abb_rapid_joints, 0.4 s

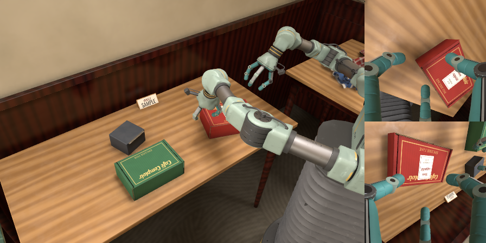R joints 65 62 -45 108 -120 98 169, 527 -290 1006, 37 42 -83, 83 26 50, 76, tips 0 -46 147, 40 23 146, -40 23 146. L joints 97 3 -97 52 -103 78 -22, 674 -56 962, 25 -28 -93, 61 -70 38, 74, tips 0 45 146, 39 -22 146, -39 -22 147. Torso joints 324. Base. Camera 345 884 1796, 31 -68 -67, -91 -42 0
T_ROB_R: MoveAbsJ [65.3,61.7,-44.6,107.6,-119.7,98.0,168.8], vmax, fine, tool0;
T_ROB_R: g_MoveTo 76.4;
T_ROB_R: Set_thumb [0.0,-46.2,146.6];
T_ROB_R: Set_index [40.3,23.2,146.4];
T_ROB_R: Set_middle [-39.8,22.7,146.2];
T_ROB_L: MoveAbsJ [96.6,2.6,-97.4,52.0,-102.7,78.1,-22.3], vmax, fine, tool0;
T_ROB_L: g_MoveTo 73.7;
T_ROB_L: Set_thumb [0.0,45.1,146.4];
T_ROB_L: Set_index [39.1,-22.1,146.3];
T_ROB_L: Set_middle [-38.7,-21.9,146.9];
Set_torso [324.3];
Set_base [0.0,0.0,0.0];

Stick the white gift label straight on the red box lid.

Stop;
